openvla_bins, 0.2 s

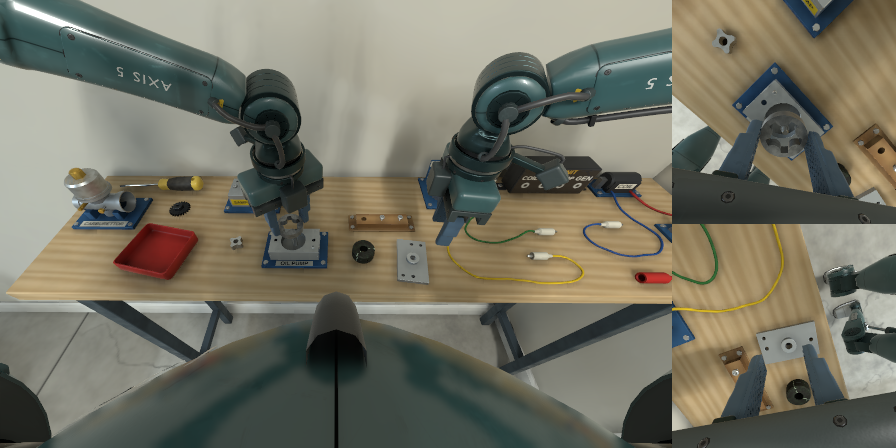R 171 4 423, 0 64 77, -14 76 -63, 38. L -81 -5 458, -4 59 81, 83 -42 35, 45. Base. Head 0 50. Camera 1336, 0 -64 -77

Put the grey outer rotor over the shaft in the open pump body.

128 128 128 128 128 128 89 128 130 131 128 128 128 80 128 128 128 128 128
